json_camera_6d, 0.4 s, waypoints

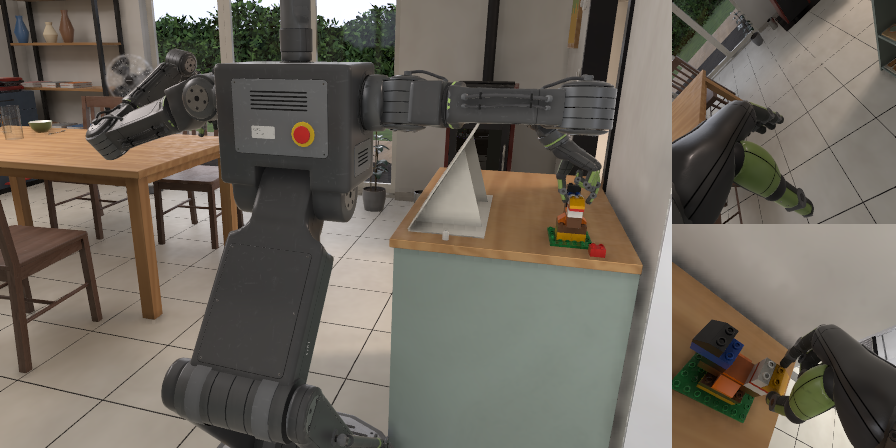R 560 -61 1268, 1 96 29, 96 8 -28, 21, tips 16 22 124, 15 72 125, 6 45 63, -10 42 56, -22 42 51. L -367 -280 1625, 0 95 31, -35 29 -89, 96, tips 15 12 123, 21 -106 124, 4 -106 125, -13 -107 122, -28 -104 102. Base. Camera 1265, 0 -95 -31
{"right": {"position": [0.560, -0.061, 1.268], "rotation": [0.287, -0.281, 0.916, 0.958, 0.078, -0.277], "gripper": 0.021, "thumb": [0.016, 0.022, 0.124], "index": [0.015, 0.072, 0.125], "middle": [0.006, 0.045, 0.063], "ring": [-0.010, 0.042, 0.056], "little": [-0.022, 0.042, 0.051]}, "left": {"position": [-0.367, -0.280, 1.625], "rotation": [0.939, 0.103, -0.329, -0.345, 0.292, -0.892], "gripper": 0.096, "thumb": [0.015, 0.012, 0.123], "index": [0.021, -0.106, 0.124], "middle": [0.004, -0.106, 0.125], "ring": [-0.013, -0.107, 0.122], "little": [-0.028, -0.104, 0.102]}, "base": [0.000, 0.000, 0.000]}

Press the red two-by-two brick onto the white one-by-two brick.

{"right": {"position": [0.554, -0.071, 1.254], "rotation": [0.288, -0.281, 0.916, 0.958, 0.078, -0.277], "gripper": 0.032, "thumb": [0.016, 0.015, 0.124], "index": [0.015, 0.079, 0.125], "middle": [0.006, 0.044, 0.074], "ring": [-0.010, 0.040, 0.065], "little": [-0.021, 0.039, 0.058]}, "left": {"position": [-0.367, -0.279, 1.625], "rotation": [0.938, 0.103, -0.330, -0.345, 0.291, -0.892], "gripper": 0.096, "thumb": [0.015, 0.012, 0.123], "index": [0.021, -0.106, 0.124], "middle": [0.004, -0.106, 0.125], "ring": [-0.013, -0.107, 0.122], "little": [-0.028, -0.104, 0.102]}, "base": [0.000, 0.000, 0.000]}
